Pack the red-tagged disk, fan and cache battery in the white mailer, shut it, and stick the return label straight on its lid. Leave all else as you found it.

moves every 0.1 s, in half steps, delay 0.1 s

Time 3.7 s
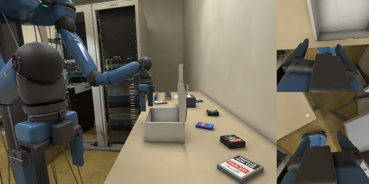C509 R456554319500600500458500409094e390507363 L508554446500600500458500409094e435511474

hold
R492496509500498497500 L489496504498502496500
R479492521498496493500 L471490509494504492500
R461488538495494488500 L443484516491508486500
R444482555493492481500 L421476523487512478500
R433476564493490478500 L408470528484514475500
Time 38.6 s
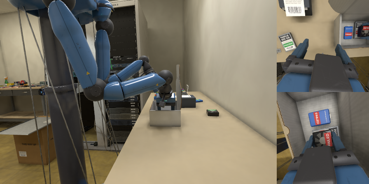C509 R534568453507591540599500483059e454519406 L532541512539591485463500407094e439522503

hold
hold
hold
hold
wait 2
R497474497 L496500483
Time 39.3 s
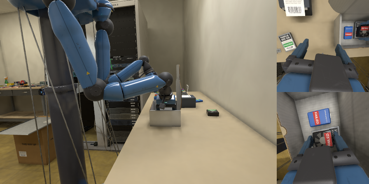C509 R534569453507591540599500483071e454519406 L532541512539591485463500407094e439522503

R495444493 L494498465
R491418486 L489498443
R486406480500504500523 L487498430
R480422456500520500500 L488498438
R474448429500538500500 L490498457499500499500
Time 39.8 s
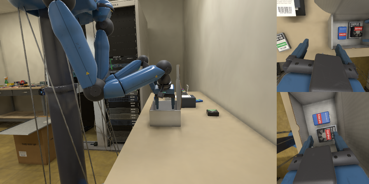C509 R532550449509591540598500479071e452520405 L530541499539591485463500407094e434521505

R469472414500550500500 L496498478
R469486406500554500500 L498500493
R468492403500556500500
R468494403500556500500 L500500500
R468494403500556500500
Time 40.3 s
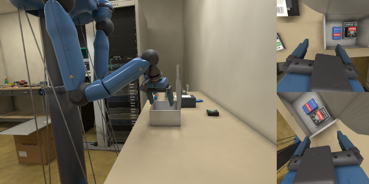C509 R524544424527591532577500436094e433522399 L529541495539591484463500407094e433521506

R468494403500558500500
R467494401500558500500
R467494401499556501500
R467494401499556501500
R467494407499554499500
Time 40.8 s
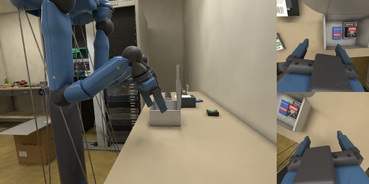C509 R515542398539591514534500406094e420522401 L529541495539591484463500407094e433521506

R472496422499546499500
R480496445500532500500
R490498472499516501500
R498500490
hold
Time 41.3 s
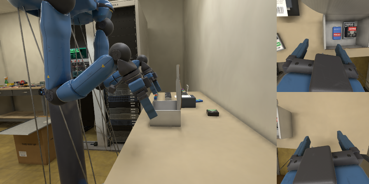C509 R510540383542591502504500400094e416521404 L529541495539591484463500407094e433521506

hold
hold
B494504500
B485510501
B474517502
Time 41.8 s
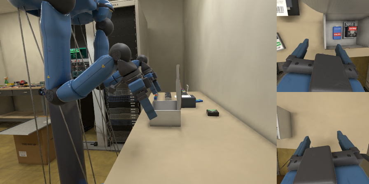C509 R508541384541591502505500400094e414521406 L527541496539591485463500407094e431521508

B467522502
B462525502
B462525502
B465523502
B473518501
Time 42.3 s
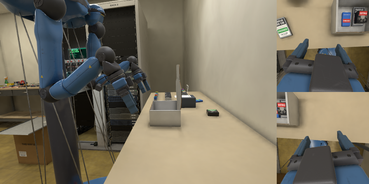C509 R490540402542591502505499400094e397521422 L508541515540590484464500407094e413521524

B483511501
B493504500
hold
hold
hold
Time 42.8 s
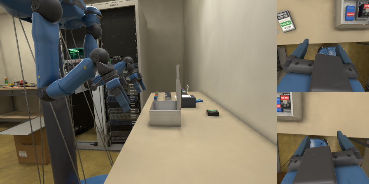C509 R487541405542591502505500400094e393521426 L505541517539591485464500407094e409521528

hold
hold
hold
hold
hold
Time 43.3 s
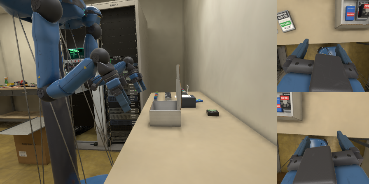C509 R486540406542591502505500400094e393521426 L504541518540591485464500407094e409521528

hold
B501503500
B504511500
B507520500
B506520500
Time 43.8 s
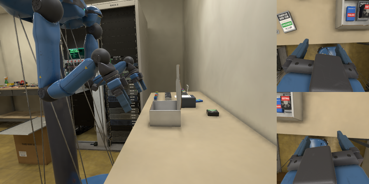C509 R488541407542591502505500400094e394521428 L506540519540591485464501407094e410521530

hold
hold
hold
R495500485501498499460 L495492485501502499460 B500500500
R514498493504490496460 L513494488497510497460
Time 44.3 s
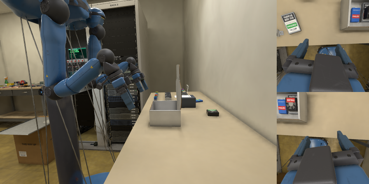C509 R490541411542591502506500400094e397521432 L508540524540591485463500407094e413521535

R539494505507480493460 L538496493490522496460
R561490509509466490500 L559496491484534494500
R574488501515456486460 L572490478481544491460
R575486491517452483460 L573484468481550488460
R572486488517452481460 L570480466479550487464
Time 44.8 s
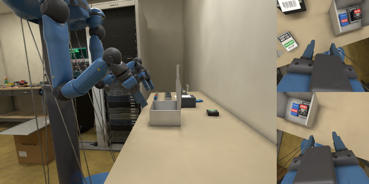C509 R506538412547584527539508408048e413522427 L524538520536584459434492425051e430522535

R572484491517450481470 L567480469478550489500
R571482496517450481500 L569480476478550489500
R569482497517452481500 L568482480478550489500
R569484497517452481500 L567482479478550489500
R566482494517452481500 L565482477478548489500
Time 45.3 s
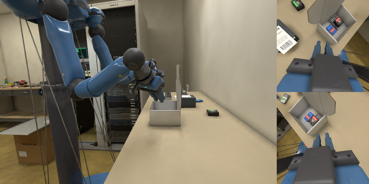C509 R525534411540568562578510438018e436518413 L542533512516569429406489467018e458517540

R563482492517452481500 L564480476479548487500
R562482490516454482500 L561480476479548487500
R558482492516456482500 L558480479478546489500
R545484497513464485500 L546484484482538490500
R531488498509474490500 L532488491488526492500
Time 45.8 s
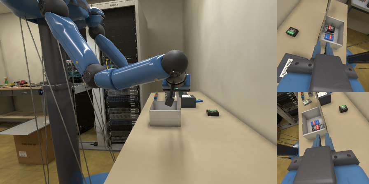C509 R542529409519551584597502477018e461502399 L559528506489553416401498512018e486501544

R514494499505488494500 L514494496493512496500
hold
hold
hold
hold
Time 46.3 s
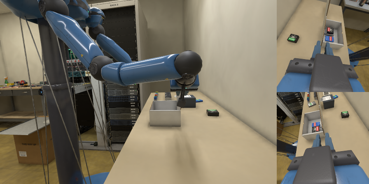C509 R543528408515549586598500483018e465498398 L560527506485550415401500517018e490497544

hold
R503502500
L500500500
hold
hold
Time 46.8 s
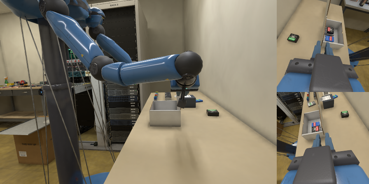C509 R544528408516549586598500482018e465498397 L561527506485550415401500517018e490497544

R503500518494498500500 L497504482508500499500
R508502536489498504500 L496508462515500498500
R511504545486500504500 L496510454517500496500
R513504546486500501500 L497508458517500496500
R511504545487500502500 L497504473
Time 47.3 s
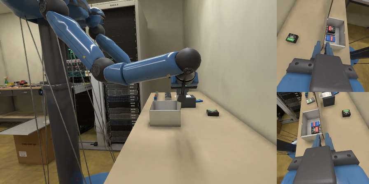C509 R546529416514556581599500483018e465499402 L560529498487559421401500517018e489499540

R509502538489500504500
R504500522493500502500
R501500508
hold
hold
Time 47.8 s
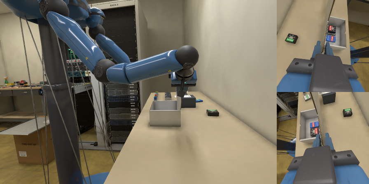C509 R547529423513562577599500483018e466501407 L560530496487562422401500517018e488500538

hold
hold
R499498501 L499498499
R497498500 L497498500
R497498500 L497498500
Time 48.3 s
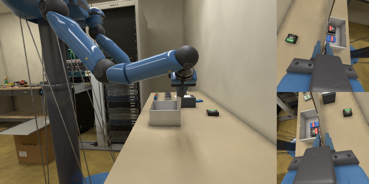C509 R547529423513562578599500483018e465501407 L560529496487562422401500517018e488500537

hold
hold
hold
R500500500500498500482 L500500500500500500482
hold
hold
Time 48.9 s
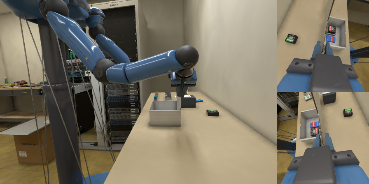C509 R547529423512562578599500484018e466501406 L560529496487562422401500517009e488500537

hold
hold
hold
hold
hold
R497498500500504500500 L497498500500496500500
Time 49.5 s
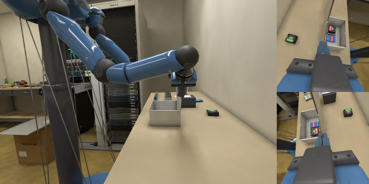C509 R547529423512562578599500484006e466501406 L560529496487562422401500517002e488500538

R492498501500512500500 L494498500500488500500
R487498502499524499500 L487498499501478499500
R483498504499536499500 L482500500501464499500
R479498508500546500500 L477500499501454501500
R477500511500554500500 L476500497501446501500
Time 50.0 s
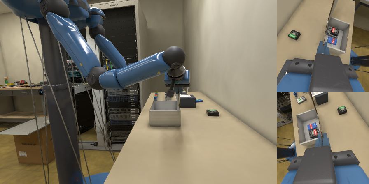C509 R544529423533562571591500458006e452511411 L557529496508561422400500491002e474510537

R478500516501558499500 L476500494501442501500
R481500518501560499500 L475500492501440501500
R486500519501560499500 L478500489501440501500
R487500521500558500500 L479502484501442499500
R489500522500558500500 L482502481501442499500
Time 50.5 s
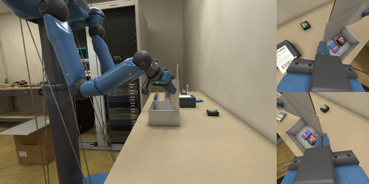C509 R539529427566562542554499416006e428521423 L550529494549562438422500438002e447521534

R492500525501560499500 L483502480501444501500
R494502524501558499500 L486502480500446500500
R494502524501556496500 L486504480500446497500
R493504523501554493500 L486506480500448494500
R494506522499548489500 L485508481498454490500
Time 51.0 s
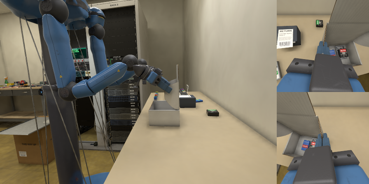C509 R536529434580560502503499400006e414522428 L546529489576559473465501406002e432522533

R491510519499540483500 L482510484496462486500
R485512516500530479500 L478514489493472481500
R479516511498520472500 L476518494494482473500
R475522507496512465500 L473522500494490468500
R473524506495504461500 L470524503493496462500
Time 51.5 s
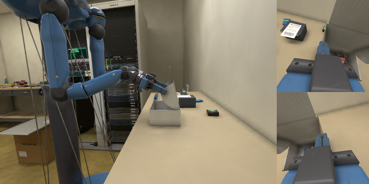C509 R531533437590539479477501403006e403522426 L540533487592538490490498401002e422522539

R473526503495502463500 L473526503495500463500
R477528501495500466500 L478526504495500466500
R482528503495500466500 L483526504497498468500
R483528501495500469500 L485526502497498470500
R485528502495500472500 L487526502497500470500
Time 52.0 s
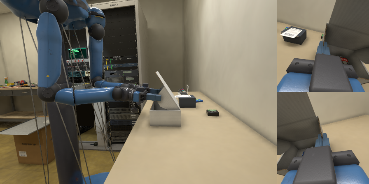C509 R525540438597506478478503403005e395521422 L534540488599506489489496401002e416521545

R487526502497500473500 L489524504497500473522
R492516501497500482500 L494514500499500483500
L499502499
R501498499501502499500
hold
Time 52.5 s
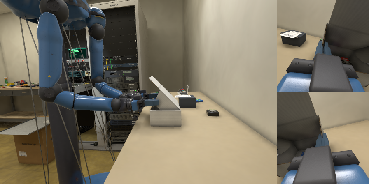C509 R524544439597493478479504402002e397521422 L532544488599492488488496401022e417521544

hold
hold
hold
hold
L477502501500508506500
L452502500505516510526
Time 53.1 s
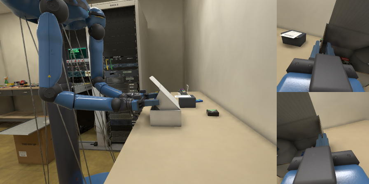C509 R524544439597493478478504402002e397521422 L532544488599493488487496401024e417521544

L429492499515518513500
L420478496525518514500
L434464490533514511500
L454454483540508506500
L467450477544506504500
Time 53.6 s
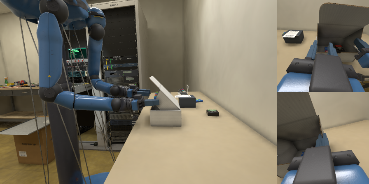C509 R524544439597493478478504402002e397521422 L513537486596510474472518406050e406516561

R500498500 L478450470544508507500
L485448466546510508500
L490446460549514511500
L494444455550516512500
L501444453550518512500
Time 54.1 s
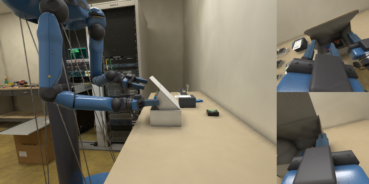C509 R524544439597493478478504402002e397521422 L509522476591531473460553425050e413518558

L508444451550520512500
L515444452550520512500
L521446455549520514500
L527450457548522515500
L531458458548522515500
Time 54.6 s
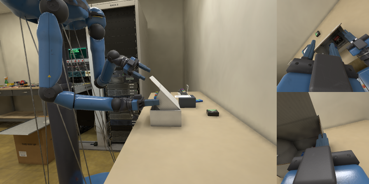C509 R524544439597493478478504402002e397521422 L513507463580554475440572465050e430522531

L539470459548522518500
L544486459545522521500
L551510460544522523500
L545526465538520520500
L514532481525514514500
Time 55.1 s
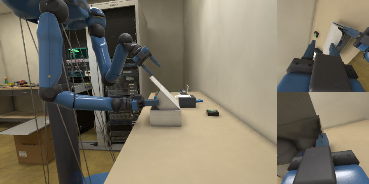C509 R524544439597493478478504402002e397521422 L526506452563576488424565508050e451515506

L486534495512506508500
L470536503503502505500
L468536506501500508500
L475542504501500511500
L483548504502500513500
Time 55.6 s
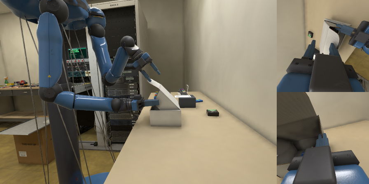C509 R523544439597492478478504402002e397521422 L520516452557582490419558514049e448516508

L493550502504500514500
L499548501502500515500
L506544500502500515500
R500496500500500500522 L508538499502500513500
L507522501502500507500
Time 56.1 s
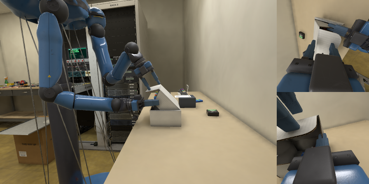C509 R523544439597493478478504402002e397521422 L520528452546589492413547515050e449516509

hold
hold
hold
hold
hold
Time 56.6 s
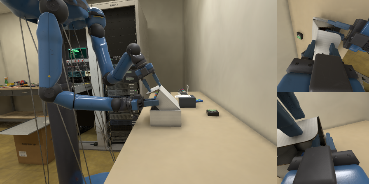C509 R523543439597492478478504402024e397521422 L520528452545589493412545516050e450516509

hold
R495502503501498501500
R474504509500494506500
R451508510502492513500
R443512501504492522500
R450512488503494530500
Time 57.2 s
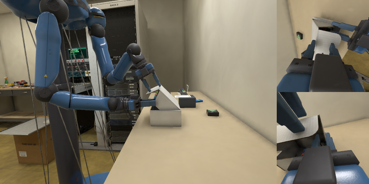C509 R516545440598500482482504402024e388519417 L521529452545589493412545516050e450516509

R467510474503502532500
R485508466505506534476
R495508461509506535500
R499506462512506535500
R508502470517500529500
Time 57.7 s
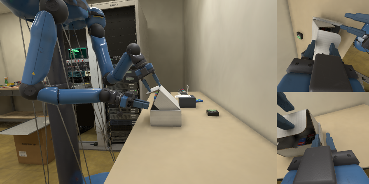C509 R510547432593531481479505402013e380517419 L520529452545589493412545516050e450516509

R518498476521496521500
R523494480524496518500
R530494487527492521500
R540496498531486528500
R549496505534482530500
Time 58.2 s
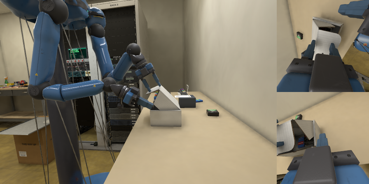C509 R515546426586551492480519404000e385519427 L520528452545589493412545516050e450516509

R559498509536478532500
R569500510535476533500
R577502507535472536500
R580506504535472536500
R584508502532472533500
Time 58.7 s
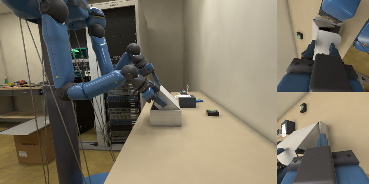C509 R532546428564571529489545411000e418522427 L520528452545589493412545516050e450516509

R582510503532474531500
R570510511531478528500
R558512522530480526500
R546518535527484524500
R533526550525486522500
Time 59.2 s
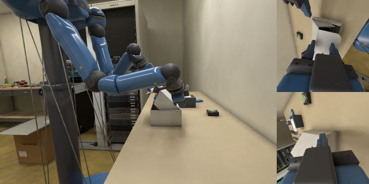C509 R553549431530570565493570429000e461506414 L521529452545589493412545516050e450516509

R519534554518490516500
R504536546509496508500
R495538536 L503508500500500500500
R492534530 L506520500500500503500
R493526523 L507530498
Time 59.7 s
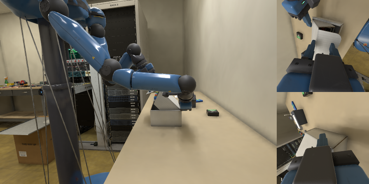C509 R556558444519564574489577437000e469500416 L521530452544589493412545516050e450516509

L508534499500500503500
R496508504 L508536499500500503497
L508536499
L506536500501500501500
L504536501
